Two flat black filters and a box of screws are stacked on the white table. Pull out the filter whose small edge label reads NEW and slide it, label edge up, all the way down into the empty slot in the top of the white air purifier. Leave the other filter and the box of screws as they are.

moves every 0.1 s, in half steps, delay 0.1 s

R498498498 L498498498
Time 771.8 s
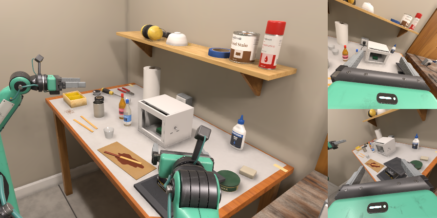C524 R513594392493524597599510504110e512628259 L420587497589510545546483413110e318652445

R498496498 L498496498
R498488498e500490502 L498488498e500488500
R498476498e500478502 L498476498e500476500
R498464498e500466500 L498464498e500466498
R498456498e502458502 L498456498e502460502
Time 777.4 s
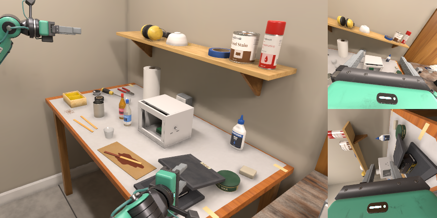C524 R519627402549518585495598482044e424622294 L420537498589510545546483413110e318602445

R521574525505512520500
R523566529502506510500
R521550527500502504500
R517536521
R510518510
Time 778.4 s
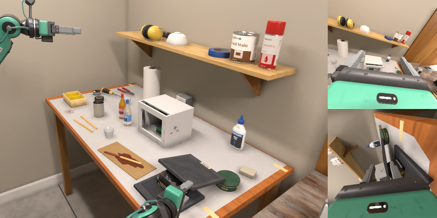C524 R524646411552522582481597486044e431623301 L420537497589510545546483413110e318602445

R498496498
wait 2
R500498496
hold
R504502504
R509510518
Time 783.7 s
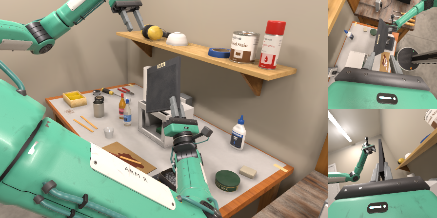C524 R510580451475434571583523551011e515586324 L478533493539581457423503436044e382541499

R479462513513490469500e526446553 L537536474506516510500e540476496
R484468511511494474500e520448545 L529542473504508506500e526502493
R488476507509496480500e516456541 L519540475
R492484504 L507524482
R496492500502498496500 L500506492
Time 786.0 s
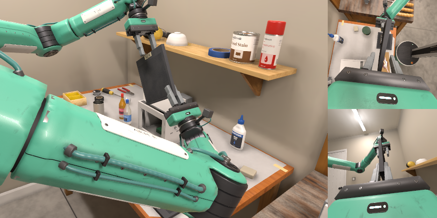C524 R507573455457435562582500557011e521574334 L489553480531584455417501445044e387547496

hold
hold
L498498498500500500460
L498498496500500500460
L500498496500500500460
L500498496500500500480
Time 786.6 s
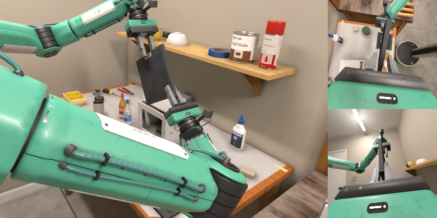C524 R507573455457435562582500557011e521574334 L489553479531584455417501445011e387547496

hold
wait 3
R498498496500500500538
hold
hold
hold
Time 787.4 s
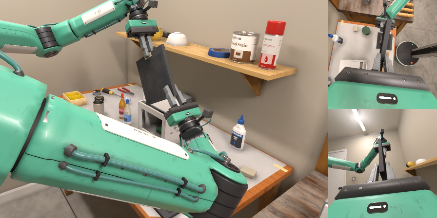C524 R507573455457435562582500557042e521574334 L489553479531584455417501445011e387547496

hold
hold
R509510484 L492496506
R524534461 L481498521502498502500
R529546439 L474502543506498504500
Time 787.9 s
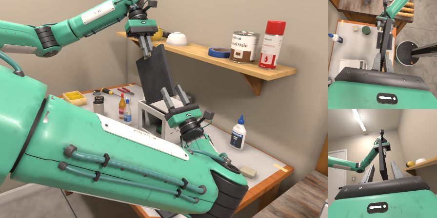C524 R509576452457435562582500557049e521575332 L487553482531584456417501444011e386547497

R521540429 L473510561510498506500
R509524428 L483520571514496511500
R499510432 L501534576519496515500
R493502440 L517544577523496517500
R494500452 L523548577525494517500
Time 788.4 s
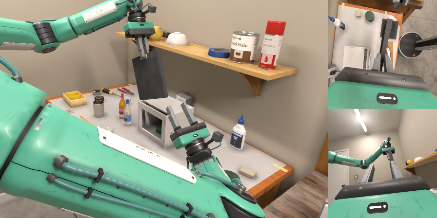C524 R511583434457435563582501557049e524576316 L485561501522592468418499442011e387542497

R495498468 L525548577525494517500
L525548575525494517500
L523546573523494515500
L521544567521494513500
L516540553519496513500
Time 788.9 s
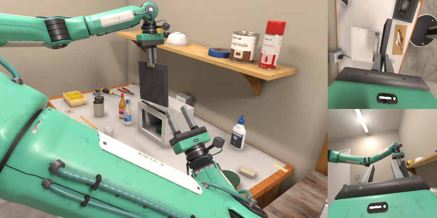C524 R511583431457435562582501557049e524576313 L492574521508599488422499438011e401538494

L512530537516498509500
L507516520510498504500
L502506506
hold
L498498498
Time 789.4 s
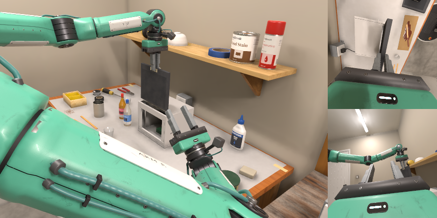C524 R511582431457435562582500557049e524576313 L494579527503600496423500436011e406537492

hold
L500502496
L504512494
L504522496
L502528496
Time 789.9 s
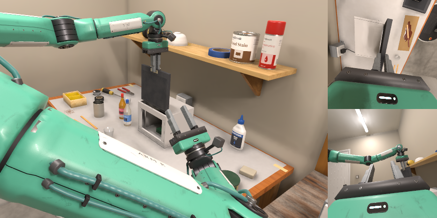C524 R511582431457435562582500557049e524576313 L494582527504600496423500436011e407538491

L498538496
L498552498
L498564498
L498576496
L498580496
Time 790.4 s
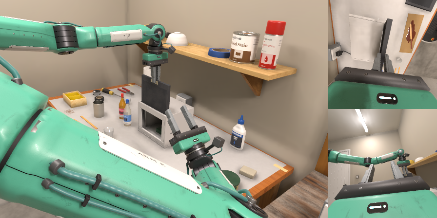C524 R511582431457435562582500557049e524576313 L495600527503600496423500437011e407544490

L496582498
L496580498
L498576498
L498562498
L498546498
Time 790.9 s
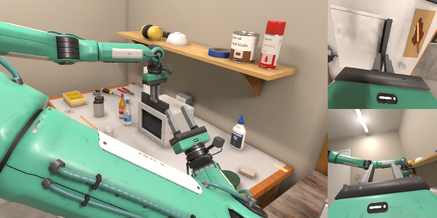C524 R511583431457435562582500557049e524576313 L495620527504600495423500437011e409553486

L496530498502500502500
L496518496
L498510496
hold
hold
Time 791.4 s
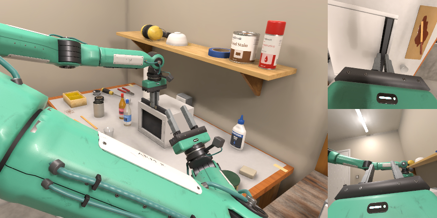C524 R511582430457435562582500557049e524576313 L494624527503600496423500437011e411554485

hold
L498498498500500500500
hold
hold
hold
hold
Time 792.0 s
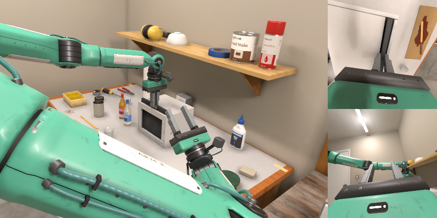C524 R511582430457435562582500557049e524576313 L495624527503600496423500437011e411554485

hold
R498498498
hold
L498496498500500500522
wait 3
L496496496500500500505
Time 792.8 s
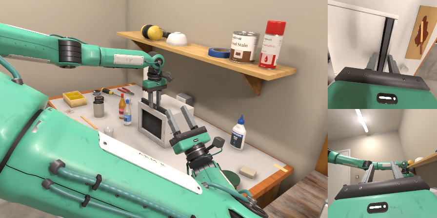C524 R511583430457435562582500557049e524576313 L495624527503600496423500437033e411554485

L496488496
L498472496500500500513
L494450494502500498500
L489432488502500496512
L477428477504500494500
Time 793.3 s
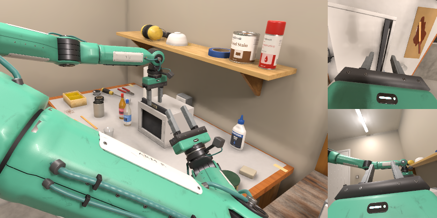C524 R511583430457435562582500557049e524576313 L494616526504600497423501437060e406552489

L463434464508500490512
L452442454512500489500
L446448450513500487513
L452456452511500486500
L462466460508500488500
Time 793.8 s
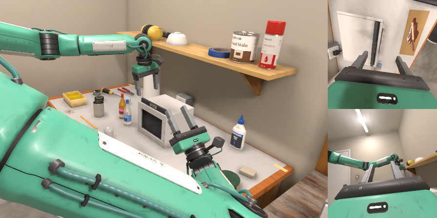C524 R511582430457435562582500557049e524576313 L482599515515599508424517437088e381550497

L477478475506502494500
L491490488502500498500
L498498496500500500500
hold
hold
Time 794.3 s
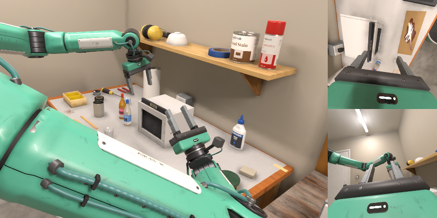C524 R511583431457435562582500557049e524576313 L479597512518598510424521438088e376550498

hold
hold
hold
hold
hold
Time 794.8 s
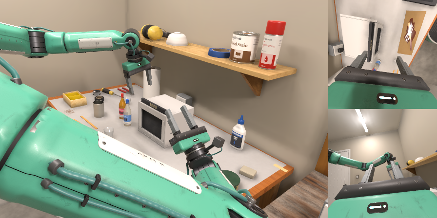C524 R511582431457435562582500557049e524576313 L479597512518598510424521438088e376550498

hold
hold
hold
hold
hold
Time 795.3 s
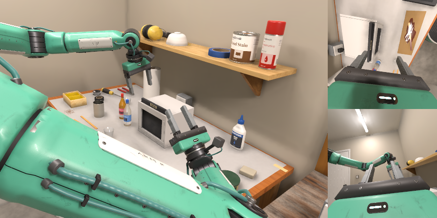C524 R511582431457435562582500557049e524576313 L479597512518598510424521438088e376550498

hold
hold
hold
hold
hold
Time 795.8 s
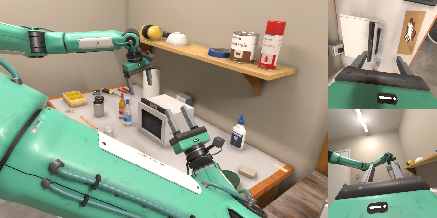C524 R511582431457435562582500557049e524576313 L479597512518598510424521438088e376550498

done
